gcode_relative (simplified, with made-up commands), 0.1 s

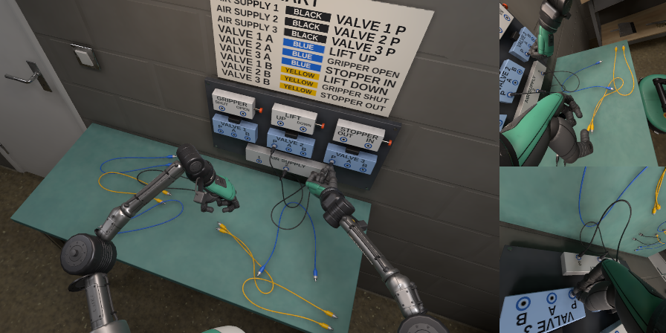R 776 -64 230, 100 -1 -1, 0 59 -81, 0, tips 15 43 124, 24 47 125, 6 49 125, -10 43 58, -21 41 53. L 532 211 221, -23 21 -95, -47 83 30, 12, tips 17 -28 106, 18 -67 108, 6 -44 74, -10 -40 66, -21 -39 59. Base. Camera 102 -47 1104, 56 20 -80, 33 -94 -1

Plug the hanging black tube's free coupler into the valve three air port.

T1 M100 (index) 0.2 0.8 0.9
T2 G91 G1 X-0.1 Y-0.8 Z-0.4 A0.1 B-0.7 C-1.0 S12.5
